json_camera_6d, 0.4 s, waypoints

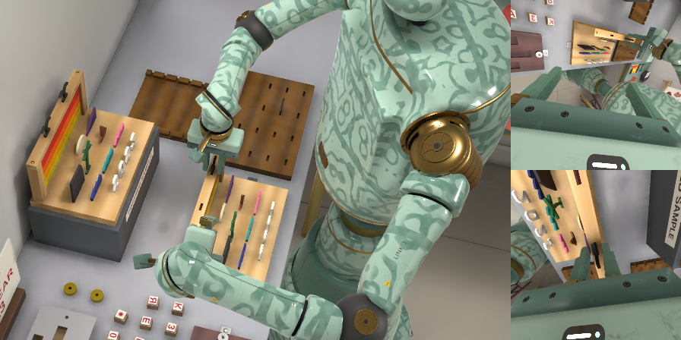R -92 -9 1863, -9 59 80, -97 -23 7, 22. L -94 150 1542, 8 -3 100, 24 -97 -5, 110. Base. Camera 1628, 9 -60 -80
{"right": {"position": [-0.092, -0.009, 1.863], "rotation": [-0.226, 0.771, -0.595, -0.970, -0.233, 0.066], "gripper": 0.022}, "left": {"position": [-0.094, 0.150, 1.542], "rotation": [-0.967, -0.245, 0.072, 0.242, -0.969, -0.053], "gripper": 0.110}, "base": [0.000, 0.000, 0.000]}

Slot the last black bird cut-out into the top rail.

{"right": {"position": [-0.089, -0.027, 1.842], "rotation": [-0.225, 0.772, -0.595, -0.970, -0.233, 0.065], "gripper": 0.022}, "left": {"position": [-0.094, 0.150, 1.542], "rotation": [-0.967, -0.245, 0.072, 0.242, -0.969, -0.053], "gripper": 0.110}, "base": [0.000, 0.000, 0.000]}
